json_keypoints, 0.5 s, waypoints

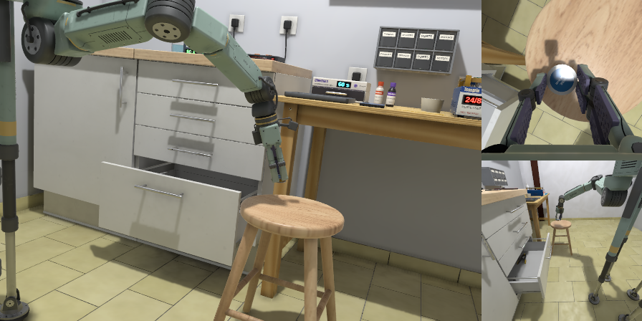R 834 -120 351, 33 -6 -94, -31 -95 -4, 42. Camera 287 -1153 604, 37 91 -19, 93 -36 10
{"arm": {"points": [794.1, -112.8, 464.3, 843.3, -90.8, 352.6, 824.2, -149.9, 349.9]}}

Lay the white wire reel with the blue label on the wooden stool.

{"arm": {"points": [824.3, -175.9, 426.8, 867.2, -161.3, 312.2, 848.0, -214.6, 312.2]}}
